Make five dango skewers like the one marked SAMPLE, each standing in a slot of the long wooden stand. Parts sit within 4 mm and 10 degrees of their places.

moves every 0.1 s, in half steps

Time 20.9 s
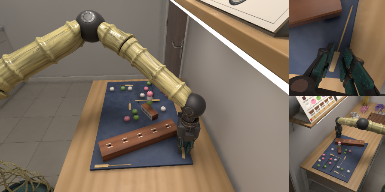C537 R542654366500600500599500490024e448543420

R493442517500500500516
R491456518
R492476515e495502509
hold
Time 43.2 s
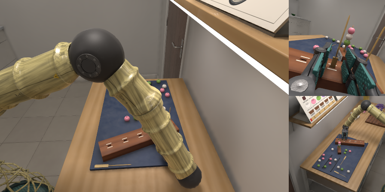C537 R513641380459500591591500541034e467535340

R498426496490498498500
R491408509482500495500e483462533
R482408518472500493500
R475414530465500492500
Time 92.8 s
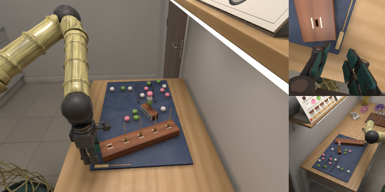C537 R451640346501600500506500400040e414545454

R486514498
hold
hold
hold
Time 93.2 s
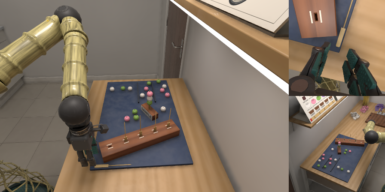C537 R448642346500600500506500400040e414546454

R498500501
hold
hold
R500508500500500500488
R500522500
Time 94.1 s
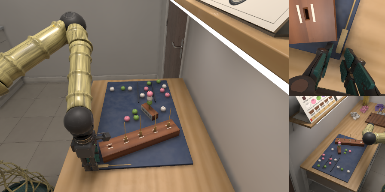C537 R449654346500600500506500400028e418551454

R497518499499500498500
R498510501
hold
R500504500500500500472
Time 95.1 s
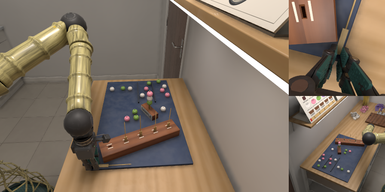C537 R448655346501600500506500400010e419552453

hold
R503492492
R512480483
R538472477e523496482
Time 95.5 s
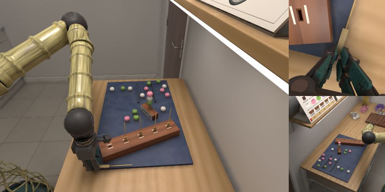C537 R450653344501600500506500400010e420551452

R566472475e532500475
R592480484e534504474
R606488498500500500500e530508479
R606498513e523514487
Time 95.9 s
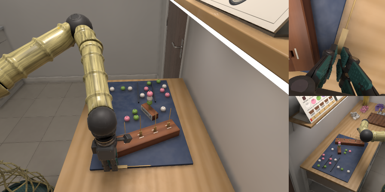C537 R471649341499600500506500400010e427552447

R602504522e520518490
R590510530499500498500
R573516531
R552520530
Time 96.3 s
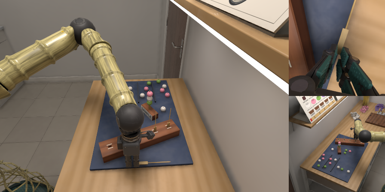C537 R489652347499600499506499400010e431556446

R535520527e502516504
R518516518e500516504
R507512510
hold
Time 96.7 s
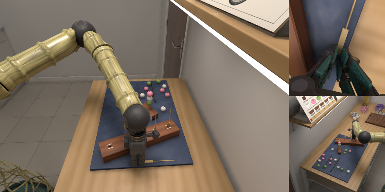C537 R493655351500600499506499400010e431559446

R498502501
hold
hold
R498502501501500502514
hold
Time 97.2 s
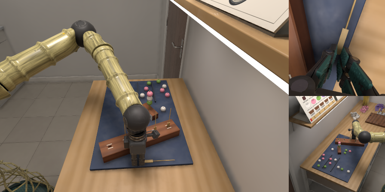C537 R493655351499600500506500400018e431559446

R498502501500500500500
R498502501
R498496501
R500484500
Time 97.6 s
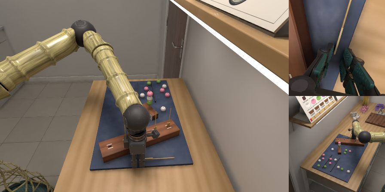C537 R493655351500600500506500400025e431558446

R512468501
R531456505e502490495
R546456504e509496491
R554466505e514496487
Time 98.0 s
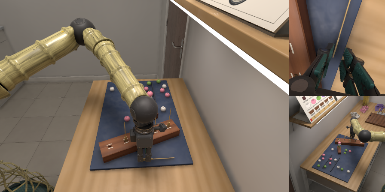C537 R501646352500600499506500400025e431556445

R551478504500500500515e515498486
R542488504e515502486
R528496502e513504489
R514502502
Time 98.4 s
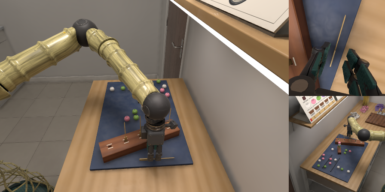C537 R509644352499600500506500400040e435557442

R505504502
R500502500
hold
hold
hold
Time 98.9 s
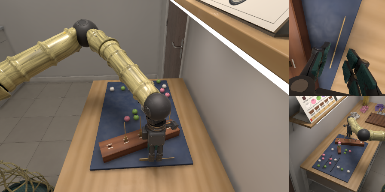C537 R510645352499600500506500400040e435557442

R498492501
R498486501
R498492501
R498502501
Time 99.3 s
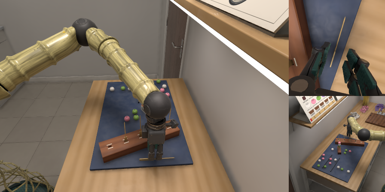C537 R509643353500600500506500400040e435556442

R500508500
R499506498
R497502499
hold
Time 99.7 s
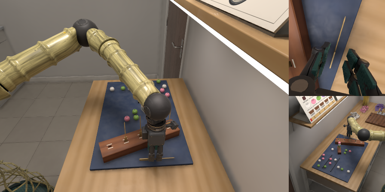C537 R509645353499600500506500400040e435556442

hold
R500500500
hold
R492504497
R485512496501498497500
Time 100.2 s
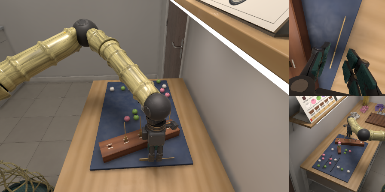C537 R509645352499600500506500400040e435556442

R479524494e498510505
R477534493e502516504
R482532491e507514497
R493522490e507510497
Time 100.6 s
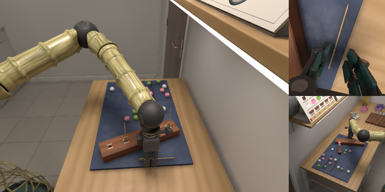C537 R505652351501600500506500400040e435559442

R497510490
R498502487
R499500485
R500496487
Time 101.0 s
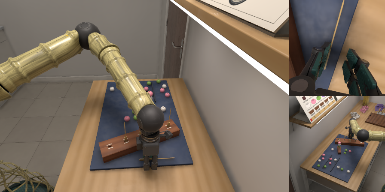C537 R505653348501600500506500400040e437559441

R503486496
R508474507
R516466519e490492507
R520464523e490494507
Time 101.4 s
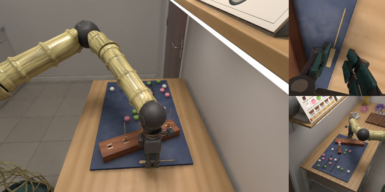C537 R507649349501600500506500400040e437558441

R518474518e492494506
R511484513e496496502
R505492506
hold
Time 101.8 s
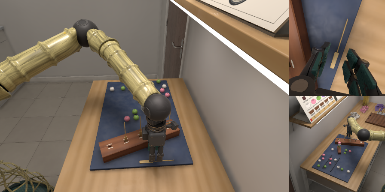C537 R510645352500600500507500400040e435557442

hold
hold
R495506498500500500483
R491516495
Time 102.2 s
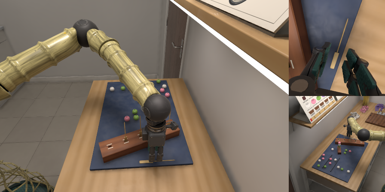C537 R510646352500600500507500400030e435557442

R491530495
R494540496501498502500e510520497
R496536497
R497528499500500500500
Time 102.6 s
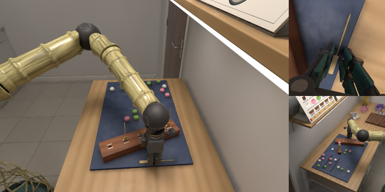C537 R509653351499600500507500400023e437560441

R498516501
R498506501
hold
hold
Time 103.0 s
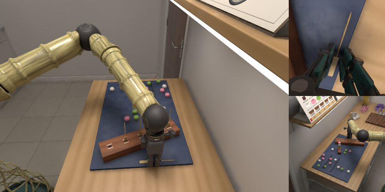C537 R509655351500600500507500400023e438561441

R498504501500500500477
hold
hold
hold
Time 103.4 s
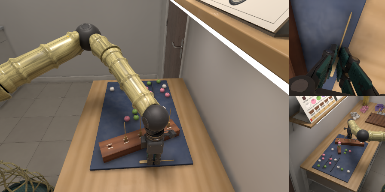C537 R509655351500600500507500400011e438561441

hold
hold
R498486501
R497470499e495490503
R496456500503494501500e495478498
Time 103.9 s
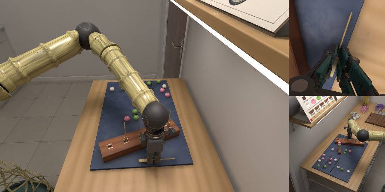C537 R508651351500600500508500400011e437560441

R494450501508488503500e500462487
R492454502516480506500e510452471
R494462501521474507500
R492472502523472507500
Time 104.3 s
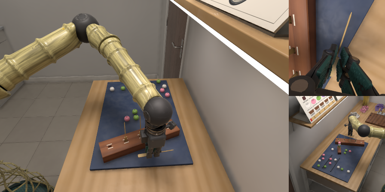C537 R507642352495599512523513404011e438550436

R489474501523472507500
R486474503524472504500
R486474503526472503500e518456454
R484474503526472503500
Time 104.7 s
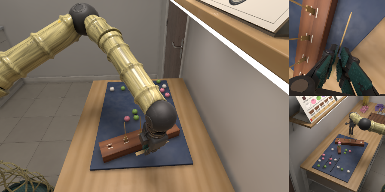C537 R504637352488595528542531415011e442539426

R484476503525474501500
R481478502526474499500
R479478502528474498500
R477480502528474498500e511466450
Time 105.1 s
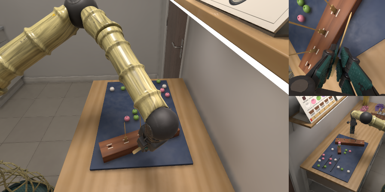C537 R500632353482588544558545433011e445529415

R477482502528474498500
R478482504527476496500
R477482502529476495500
R474484501529478495500
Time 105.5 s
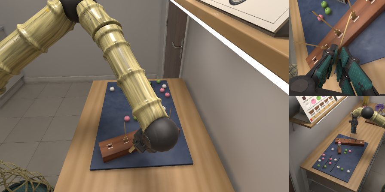C537 R496629354475578557571555455011e447522404

R472486502528478493500e510476451
R473488504530478492500e508478452
R473488504530480492500e508478447
R472490502531482490500e509480445
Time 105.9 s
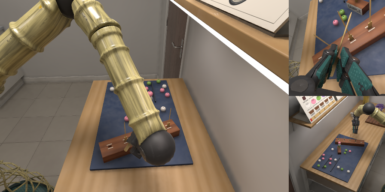C537 R490626354470566569579558480011e448517393

R473490504532482489500
R473492504531482490500
R472492502530482488500
R470494503531484487500
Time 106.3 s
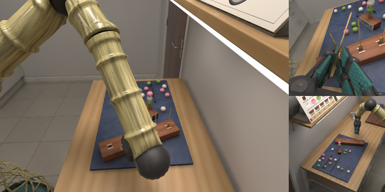C537 R484625355466552578586552504011e450513381

R470496503531486487500
R472496502531488487500
R472496502532488484500e510500446
R470498503532488484500
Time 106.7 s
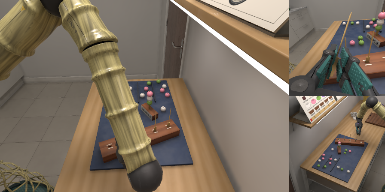C537 R478624356463535586589538523011e452511368

R471500505532490484500
R473500504532492484500
R472500502532494484500
R474502501531494485500
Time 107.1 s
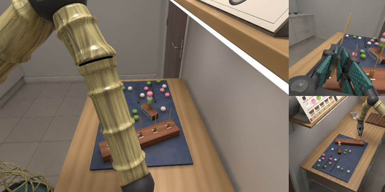C537 R473624356461520590591523534011e454512356

R477504502529496486500
R477506502525496488500
R477506502522498490500
R479506502518498491500
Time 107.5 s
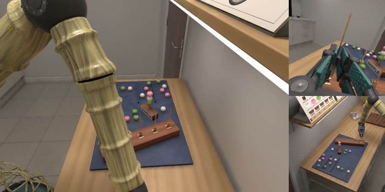C537 R468626357460505592592506540011e456515346

R479508502514498491500
R481512502508500494500
R486514503504500498500
R491512500
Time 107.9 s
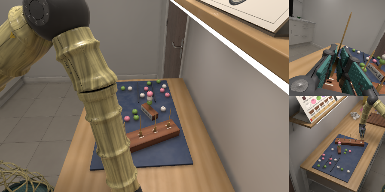C537 R465629357460501592592500540011e457517342

R496508500
hold
hold
hold
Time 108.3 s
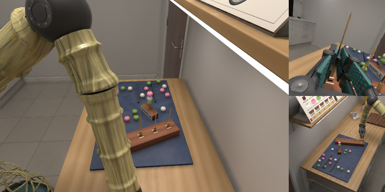C537 R465630357460501592592501540011e457518341

hold
hold
R494500501
hold
hold
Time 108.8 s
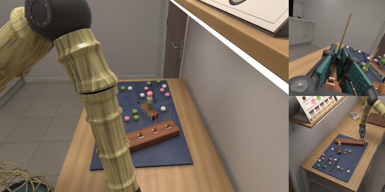C537 R464630357460501592592501540011e457518342

hold
R502504504502500499500
R503508507
R503512507502500499500
